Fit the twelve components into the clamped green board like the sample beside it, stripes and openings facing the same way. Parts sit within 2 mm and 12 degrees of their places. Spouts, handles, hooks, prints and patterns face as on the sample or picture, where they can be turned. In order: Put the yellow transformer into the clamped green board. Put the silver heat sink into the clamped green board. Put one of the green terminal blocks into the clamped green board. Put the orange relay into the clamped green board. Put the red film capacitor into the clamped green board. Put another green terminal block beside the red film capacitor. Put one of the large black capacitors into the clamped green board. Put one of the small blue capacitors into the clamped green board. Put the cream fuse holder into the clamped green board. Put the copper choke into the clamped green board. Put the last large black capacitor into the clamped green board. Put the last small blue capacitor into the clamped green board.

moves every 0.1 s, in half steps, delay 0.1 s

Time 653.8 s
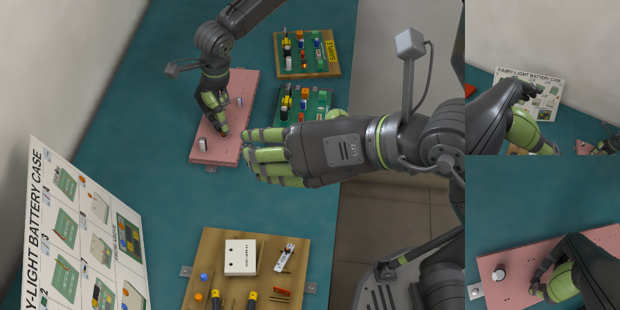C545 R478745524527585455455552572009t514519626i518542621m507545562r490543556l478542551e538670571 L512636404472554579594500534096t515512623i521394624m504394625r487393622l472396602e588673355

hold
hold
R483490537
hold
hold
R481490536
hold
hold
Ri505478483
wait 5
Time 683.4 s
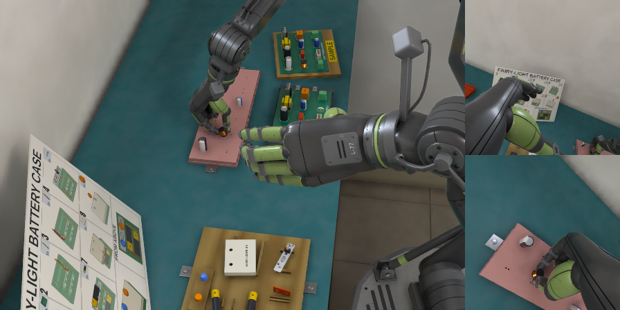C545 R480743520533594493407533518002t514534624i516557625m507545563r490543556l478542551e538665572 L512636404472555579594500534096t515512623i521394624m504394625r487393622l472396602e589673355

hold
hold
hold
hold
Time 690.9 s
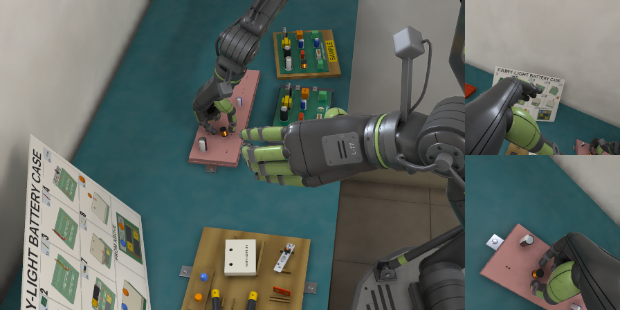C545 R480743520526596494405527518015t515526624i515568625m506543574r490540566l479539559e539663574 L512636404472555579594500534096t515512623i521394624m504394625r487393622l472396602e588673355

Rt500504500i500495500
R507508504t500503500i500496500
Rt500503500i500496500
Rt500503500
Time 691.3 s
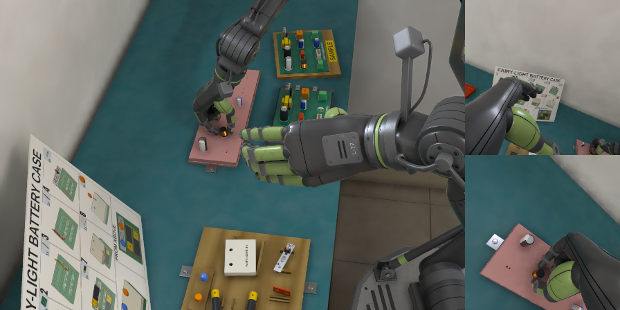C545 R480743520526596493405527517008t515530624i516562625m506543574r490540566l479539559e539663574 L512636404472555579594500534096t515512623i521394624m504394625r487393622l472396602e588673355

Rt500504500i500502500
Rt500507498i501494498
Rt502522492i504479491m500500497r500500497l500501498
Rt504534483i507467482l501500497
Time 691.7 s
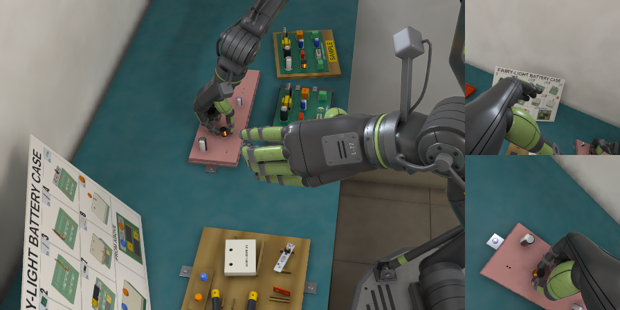C545 R481743520526596493405527517004t515532624i516559625m506543574r490540566l479539559e539663574 L512636404472555579594500534096t515512623i521394624m504394625r487393622l472396602e588673355

Rt505537481i507464479m500500497r500500497
Rt506537481m500500497r500500497l501500497
R503502503502500500500m500500497r500500497
R505500503502500507500m500500497l500500498e501492502
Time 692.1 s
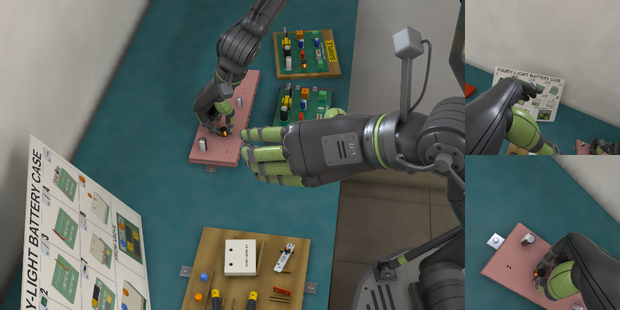C545 R481744520526596493405527517001t514534624i517557624m506543571r490540563l479539556e539664574 L512636404472555579594500534096t515512623i521394624m504394625r487393622l472396602e588673355

R507498504503500511500m500500497r500500497l500500498
R507498504503500513500
R506496501502500515500m500500497r500501497l500501498
R505496503
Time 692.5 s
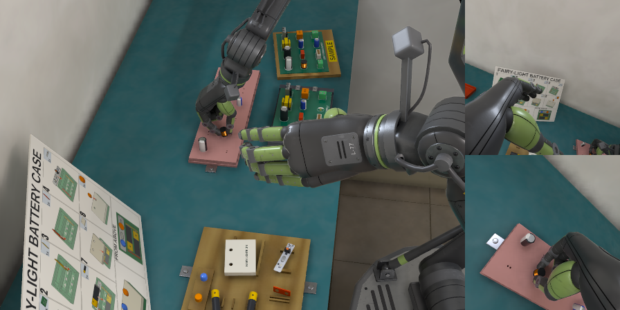C545 R481744520521598495404522517001t514535623i516558625m506544567r490540560l479539554e539662575 L512636404472555579594500534096t515512623i521394624m504394625r487393622l472396602e588673355

Rt508535481m500500497
hold
Ri508463478m500501498r500501499l500501499
hold
hold
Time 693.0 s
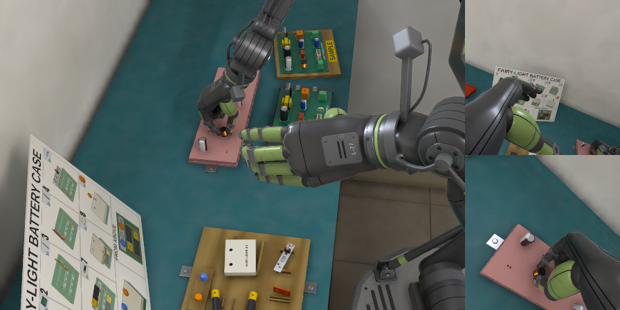C545 R481744520516599496403516518000t514536623i516558625m506544564r490541557l479540552e540662576 L512636404472555579594500534096t515512623i521394624m504394625r487393622l472396602e589673355

Rt508534482r499501499l500501499
hold
hold
R503496503500502506500
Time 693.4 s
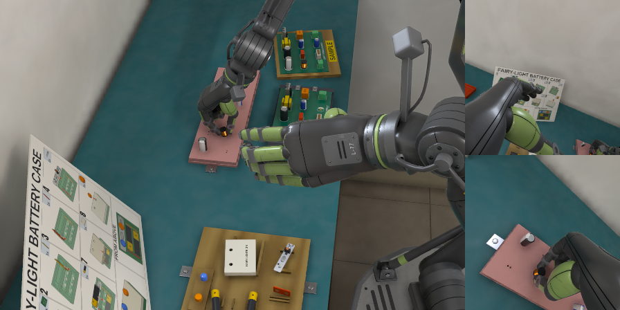C545 R481744520516599496403516517001t514536623i516558625m506545563r490542556l478542551e540662576 L512636404472555579594500534096t515512623i521394624m504394625r487393622l472396602e589673355

R506494501503502513500
R506492501502500515500
R506490501502500515500
hold
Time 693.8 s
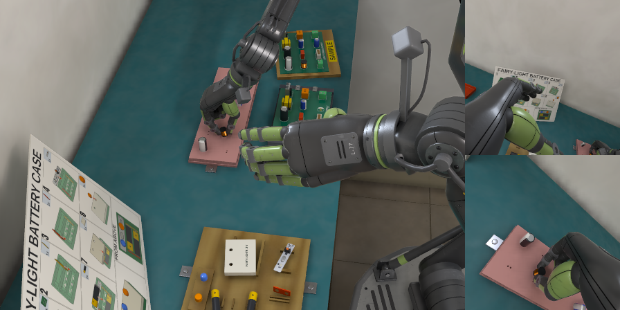C545 R481744520509600497402509518000t514536623i516559625m506545563r490542556l478542551e540663577 L512636404472555579594500534096t515512623i521394624m504394625r487393622l472396602e589673355

hold
Rt509532483i508463478r500501500
Ri509462476
hold
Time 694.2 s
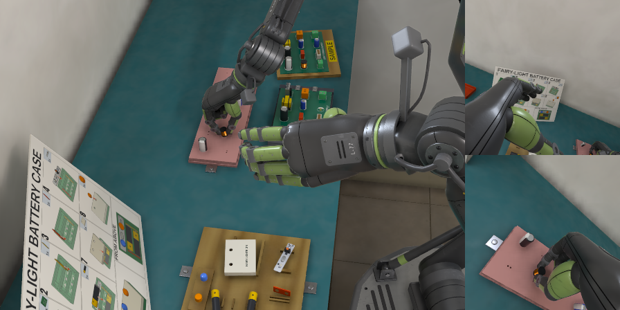C545 R482744520505600498402506518000t514537623i516559625m506545563r490542556l478542551e541663577 L512636404472555579594500534096t515512623i521394624m504394625r487393622l472396602e589673355

hold
hold
Ri508463478
hold
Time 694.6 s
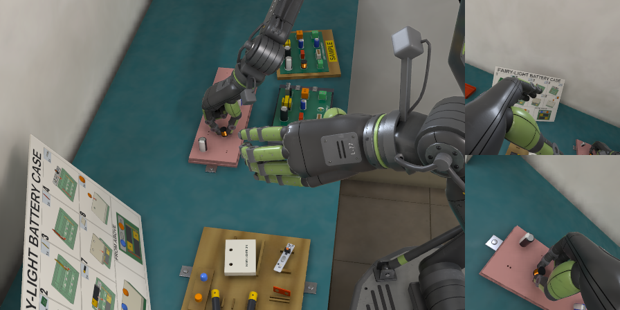C545 R482744520505600498402506518000t514536623i516559625m506545563r490543556l478542550e541663577 L512636404472555579594500534096t515512623i521394624m504394625r487393622l472396602e589673355

Ri509462477
hold
hold
R504490501500500506500
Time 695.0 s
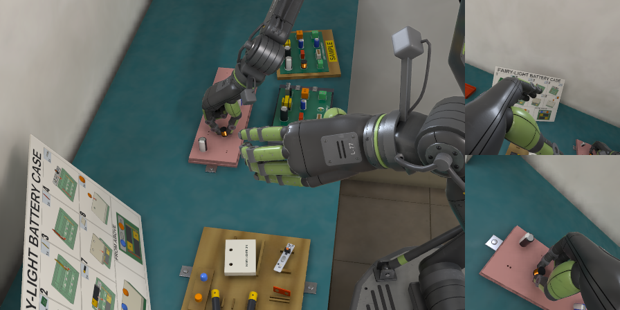C545 R482744520505600498402506518000t514536623i516559625m506545563r490543556l478542550e541663577 L512636404472555579594500534096t515512623i521394624m504394625r487393622l472396602e589673355

R506488501503500513500
R506488500502500517500e500498500
R506486500502500515500
R506486500501500511500
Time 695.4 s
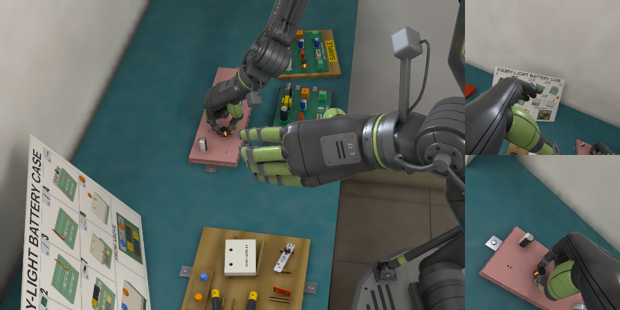C545 R482744520499600499402499518000t514537623i516559625m506545563r490543556l478542550e541663578 L512636404472555579594500534096t515512623i521394624m504394625r487393622l472396602e589673355

hold
hold
Rt510531484i509462477
hold
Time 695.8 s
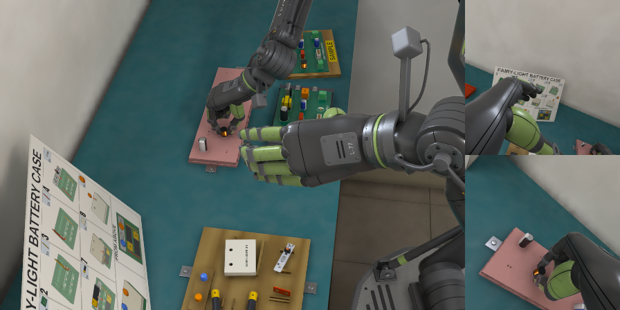C545 R482744520495600500402495518000t514537622i516560625m506545563r490543556l478542550e541664578 L512636404472555579594500534096t515512623i521394624m504394625r487393622l472396602e589673355

hold
hold
hold
hold
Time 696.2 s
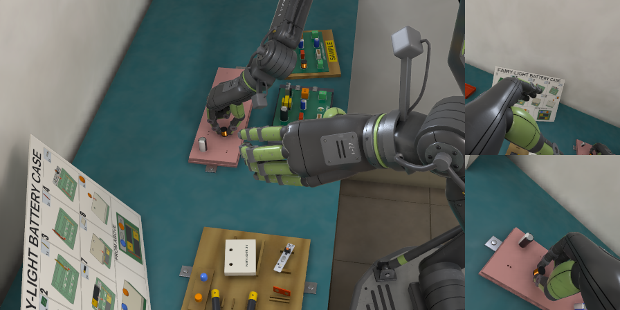C545 R482744520495600500402495518000t515537622i516560625m506545563r490543556l478542550e541664578 L512636404472555579594500534096t515512623i521394624m504394625r487393622l472396602e589673355

R504486499500502508500
R507484498501502513500
R509484498502500515500
R509484498502500517500
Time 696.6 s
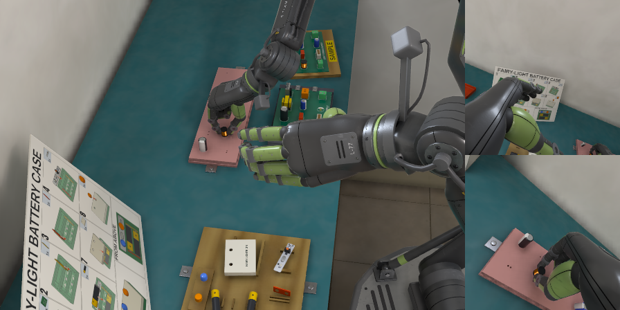C545 R482743520491600500402491518000t515537622i516560625m506545563r490543556l478542550e541664578 L512636404472555579594500534096t515512623i521394624m504394625r487393622l472396602e589673355

R509482498
Rt509530485
Rt505532483i508461477
hold
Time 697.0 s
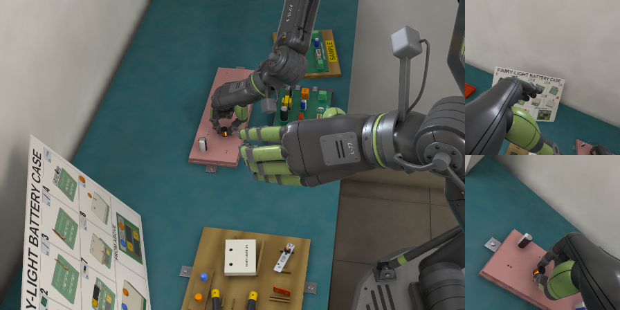C545 R483744520485599501403485518000t515538622i516561626m506545563r490543556l478542550e542666579 L512636404472555579594500534096t515512623i521394624m504394625r487393622l472396602e589673355

hold
hold
hold
hold
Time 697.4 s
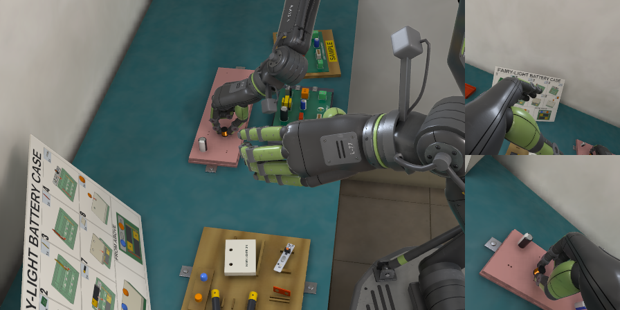C545 R483744520485599501403485518000t514539622i516561626m506545563r490543556l478542550e542666579 L512636404472555579594500534096t515512623i521394624m504394625r487393622l472396602e589673355

hold
R505482497502500509500
R507482498502500515500
R509482496502500517500
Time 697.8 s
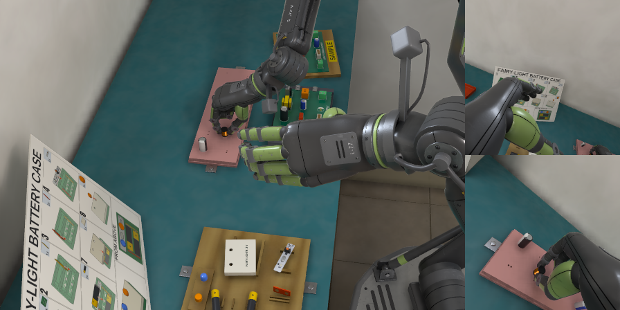C545 R483744519483599502403483518000t514539622i516561626m506545563r490543556l478542550e542666579 L512636404472555579594500534096t515512623i521394624m504394625r487393622l472396602e589673355

R509482496502500517500
hold
hold
hold
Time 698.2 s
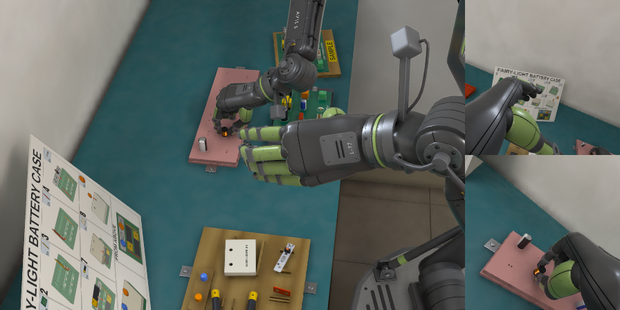C545 R483744519474597504405474518000t514540622i516562626m506545563r490543556l478542550e542668578 L512636404472555579594500534096t515512623i521394624m504394625r487393622l472396602e589673355

hold
hold
hold
hold
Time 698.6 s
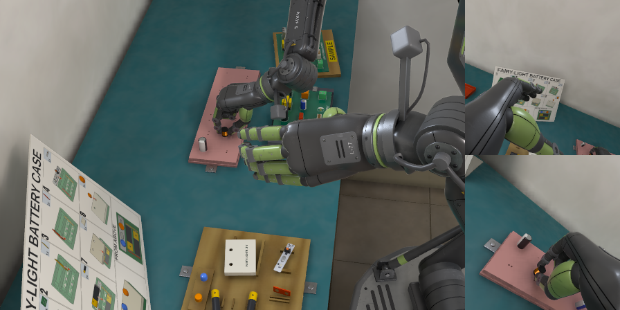C545 R483744519474597504405474518000t514540622i516562626m506545563r490543556l478542550e542668578 L512636404472555579594500534096t515512623i521394624m504394625r487393622l472396602e589673355

hold
hold
R505482497
R502484499
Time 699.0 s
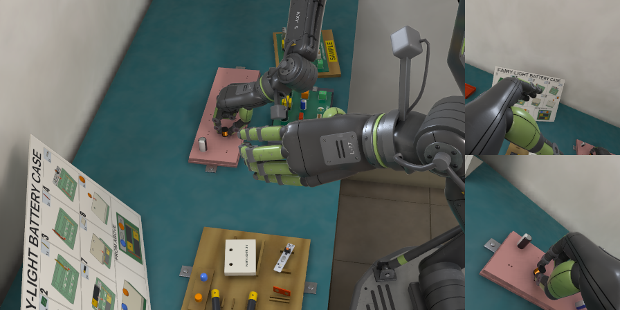C545 R483744519474597504405474518000t514539622i516562626m506545563r490543556l478542550e542668578 L512636404472555579594500534096t515512623i521394624m504394625r487393622l472396602e589673355

R500486498e495490495
R500488498
hold
hold
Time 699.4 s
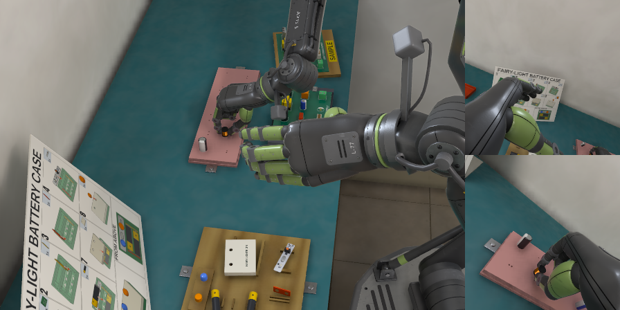C545 R483744519474596504405474518000t514539622i516562626m506545563r490543556l478542550e541668578 L512636404472555579594500534096t515512623i521394624m504394625r487393622l472396602e589673355

hold
R500490500
hold
R498492500
hold
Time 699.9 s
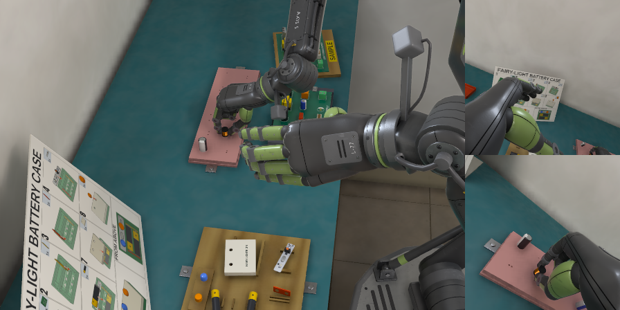C545 R483744519474596504405474518000t513539622i516561626m506545563r490543556l478542550e541668578 L512636404472555579594500534096t515512623i521394624m504394625r487393622l472396602e588673355

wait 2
R500492500
R500494500
hold
R502496499
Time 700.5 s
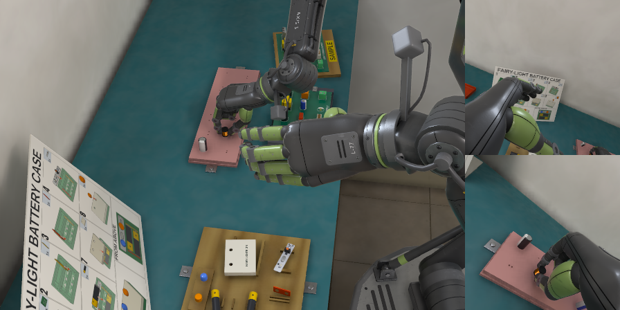C545 R483744519474596504405474518000t513539622i516561626m506545563r490543556l478542550e541668578 L512636404472555579594500534096t515512623i521394624m504394625r487393622l472396602e588673355

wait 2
R504498501t503517493i503478491
R503502503500500500500t501500500i500499500
Rt500498500i500502500
Rt500496500i500504500
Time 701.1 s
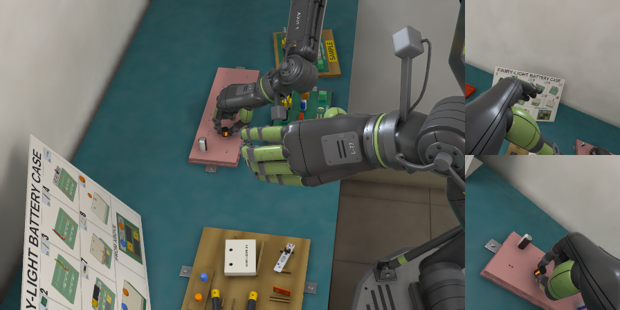C545 R483744519473596503405473518000t512538622i515562626m506545563r490543556l478542550e541668578 L512636404472555579594500534096t515512623i521394624m504394625r487393622l472396602e588673355

R503502505499500496500t501489501i500509499m500500502r500499502l500499501
R501500504499500489500t502482502i500512499m500497504r500500504l501498505
R499496504498500483500t503480502i500508499m500499507r500499505l500499504
R497496505497500479500t503480502i500503500m500500506r500499503l501498504
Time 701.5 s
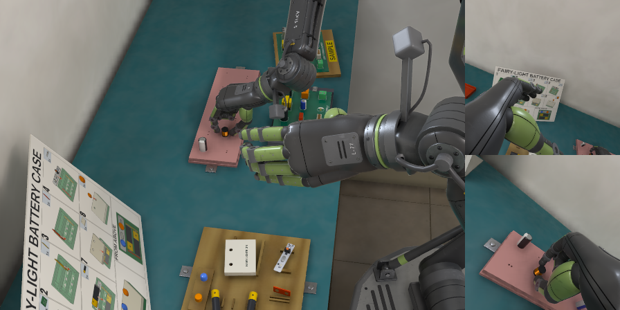C545 R483744520477597503404477518010t513532622i515571625m506544565r490542558l478541552e541667578 L512636404472555579594500534096t515512623i521394624m504394625r487393622l472396602e588673355

R497496505496500474500t503484501i500499500m500501506r500497504l501499504
R497494505496500476500t502489501m500500505l501499504
R495492503496500483500t500499501r500498503
R497494503497500487500t499507500m500500502r500500502l500500502
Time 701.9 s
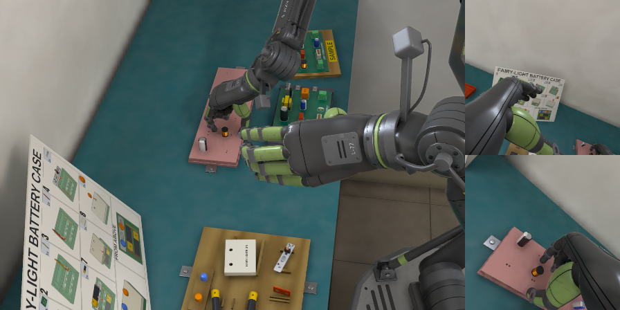C545 R483743520494600501402494518032t516512624i515573625m506543572r490540563l479539558e541664578 L512636404472555579594500534096t515512623i521394624m504394625r487393622l472396602e588673355

Rt499509500
Rt499507500r500501501
Rr500501501
hold
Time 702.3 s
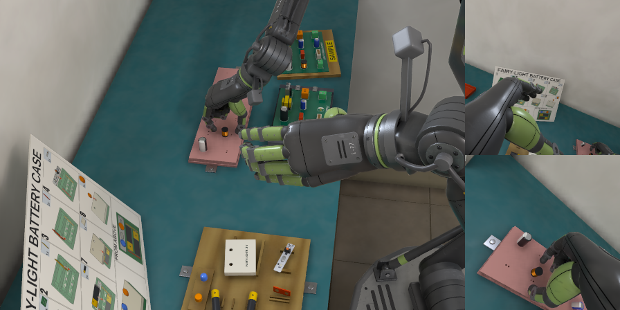C545 R482743520500600499402500518024t515519624i515573625m506543574r490540565l478539559e541663578 L512636404472555579594500534096t515512623i521394624m504394625r487393622l472396602e588673355

R501498502r500500501
Rt500497500i500505501
Rt499487502i499515502
Rt500476500i500525500
Rt500473498i500526497
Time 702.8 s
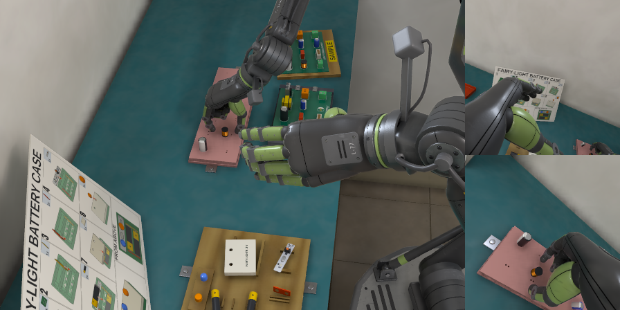C545 R482743520499600499402500518026t515519625i515576626m506543574r490540566l478539560e541663578 L512636404472555579594500534096t515512623i521394624m504394625r487393622l472396602e588673355

Rt501480497
hold
hold
Ri500501500
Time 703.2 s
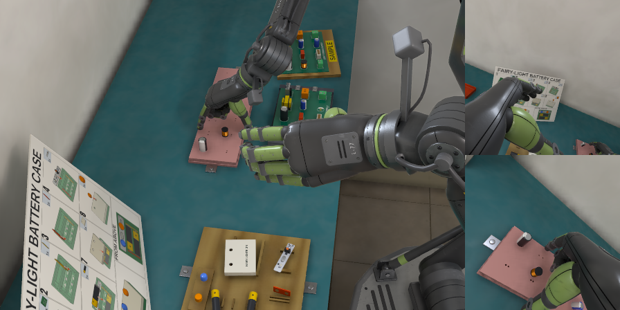C545 R482743520499600499402500518069t515490624i515604624m506543574r490540566l478539560e541663578 L512636404472555579594500534096t515512623i521394624m504394625r487393622l472396602e588673355

hold
hold
R500494500t500505501i500490502
R498492500t500511501i500489502e495488495
Rt499514501i500487501e496488493
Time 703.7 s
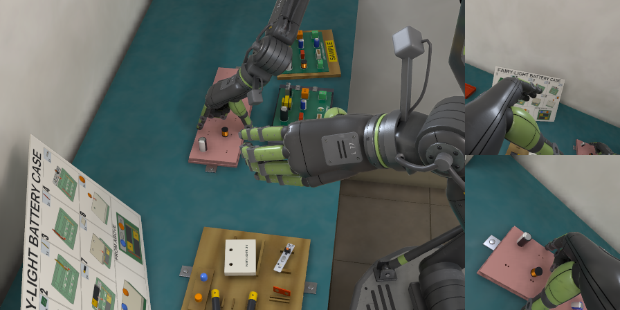C545 R482742520499600499402500518069t515489623i515603624m506543574r490540566l478539560e541663578 L512636404472555579594500534096t515512623i521394624m504394625r487393622l472396602e588673355

Rt500512498i500489494
Rt500511492i500489490
R502498500t501513484i501488483
Rt500510485i501490487
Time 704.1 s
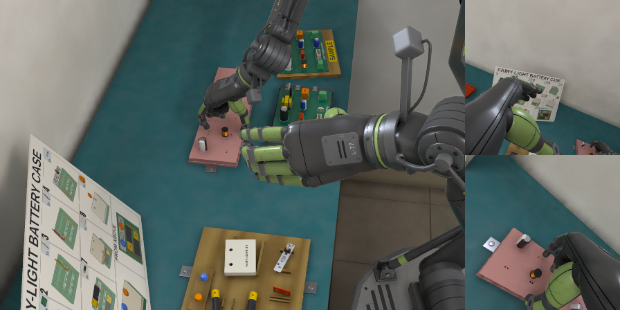C545 R482742520499600499402499518046t515504624i515587623m506543574r490540566l478539560e541661577 L512636404472555579594500534096t515512623i521394624m504394625r487393622l472396602e588674355

Rt501511489i502490492
Rt501510495i501490498
Ri501495500
Rt500503500i500496500
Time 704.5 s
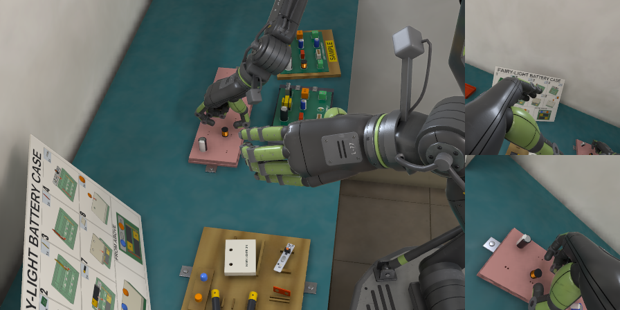C545 R482742520499600499402500518023t517520607i517572608m506543574r490540566l478539560e541661577 L512636404472555579594500534096t515512623i521394624m504394625r487393622l472396602e588674355

hold
hold
Rt500503500
Rt500501499i500497499m500500499r500500499
Rt501502500i500499500m500501500r500500499
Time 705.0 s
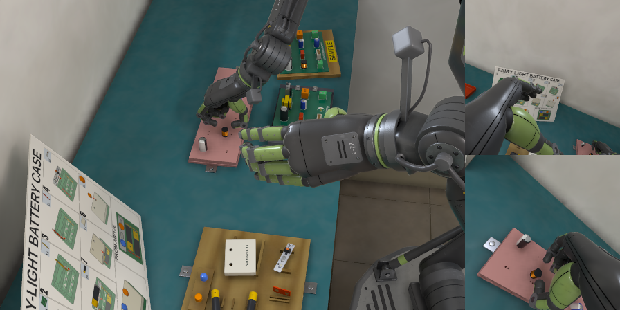C545 R482742520499600499402500518017t517524607i517568608m506543574r490540566l478539560e541661577 L512636404472555579594500534096t515512623i521394624m504394625r487393622l472396602e588674355

Rt501502499i501496499m500500499
Rt501501500i500501500m500500501r500500501
hold
R502502500
R502506500
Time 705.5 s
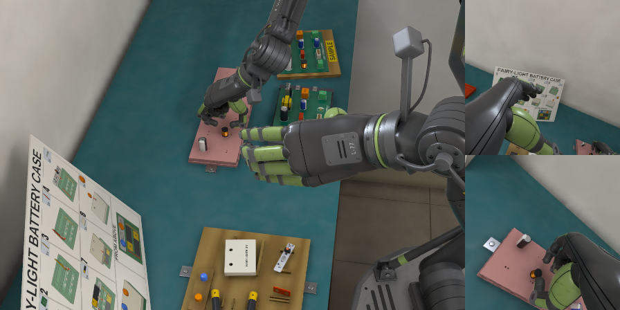C545 R482742520499600499402500518014t518526606i517567607m506543575r490540566l478539560e541661577 L512636404472555579594500534096t515512623i521394624m504394625r487393622l472396602e588674355

R503512503
R503514503
R501516502
R500518500
